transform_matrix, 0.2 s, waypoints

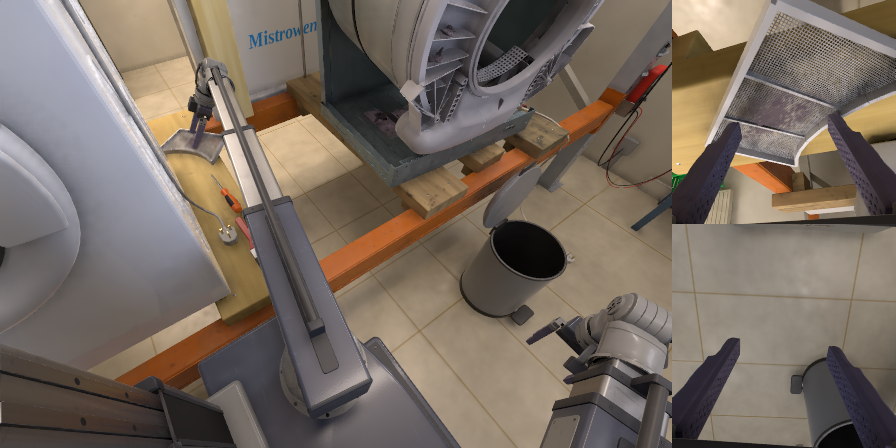R 468 -61 554, 0 0 -100, 5 100 0, 80. L 82 1036 592, -53 12 -84, -23 -97 0, 80. Camera 1 61 1245, 34 50 -80, 83 -56 0
right matrix: -0.999 0.048 0.002 0.468 0.048 0.999 -0.002 -0.061 -0.002 -0.002 -1.000 0.554; gripper: 0.080
left matrix: 0.819 -0.226 -0.527 0.082 -0.191 -0.974 0.122 1.036 -0.541 0.000 -0.841 0.592; gripper: 0.080

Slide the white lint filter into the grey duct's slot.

right matrix: -0.999 0.048 0.001 0.468 0.048 0.999 -0.002 -0.061 -0.001 -0.002 -1.000 0.554
left matrix: 0.816 -0.227 -0.532 0.084 -0.188 -0.974 0.126 1.035 -0.547 -0.003 -0.837 0.592
